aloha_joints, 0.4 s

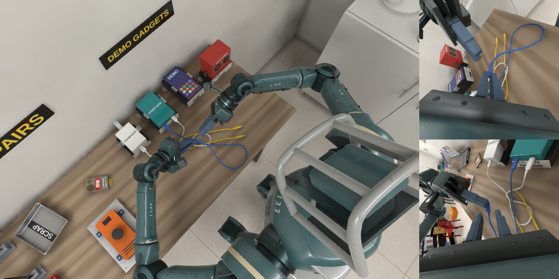R joints 59 41 -62 107 -85 54 21, 457 -12 132, 10 81 -58, 56 -53 -64, 27. L joints 50 42 -52 100 -76 60 -113, 468 50 109, 3 -85 -53, -47 46 -76, 6. Torso joints 338. Base. Camera 170 222 1053, 25 -23 -94, -73 -69 -3
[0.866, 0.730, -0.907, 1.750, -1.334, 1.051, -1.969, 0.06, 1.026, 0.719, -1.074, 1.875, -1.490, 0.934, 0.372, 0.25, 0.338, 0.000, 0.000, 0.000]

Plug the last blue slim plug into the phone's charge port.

[0.882, 0.703, -0.913, 1.724, -1.342, 1.054, -1.969, 0.00, 1.022, 0.691, -1.088, 1.856, -1.510, 0.925, 0.375, 0.25, 0.338, 0.000, 0.000, 0.000]
